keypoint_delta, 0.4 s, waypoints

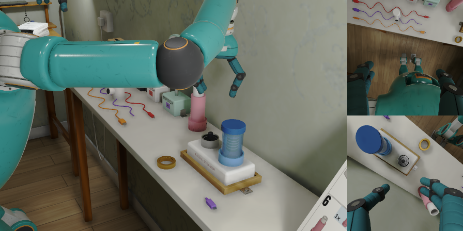R 116 384 995, -1 100 0, -92 -1 39, 64, tips 0 -41 145, 12 39 146, -12 40 146. L -339 203 1195, 1 100 0, 61 0 -79, 126, tips 0 75 145, 12 -74 147, -12 -74 147. Camera 572, 0 42 91, 100 -1 0

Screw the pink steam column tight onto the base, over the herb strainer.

R462524654506500500495500496t500500501i500500500m500501500 L500501500500499501500500501
